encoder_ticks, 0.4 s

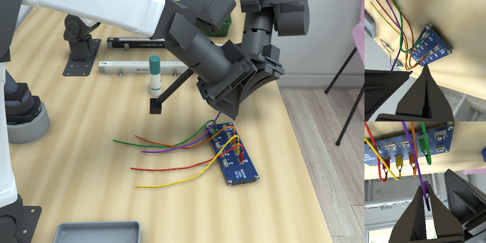R joints 41 12 107 20 110 21, 424 -44 83, 68 14 -72, -22 98 -1, 11. L joints 25 43 68 54 44 -20, 431 2 60, -15 -73 -67, 73 37 -57, 0. Camera 329 -578 514, 1 76 -65, 100 0 1
2509,2190,3269,2276,3294,2281,11,2333,2535,2823,2664,2546,1821,0

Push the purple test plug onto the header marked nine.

2514,2209,3302,2225,3299,2289,8,2339,2587,2790,2626,2550,1837,0
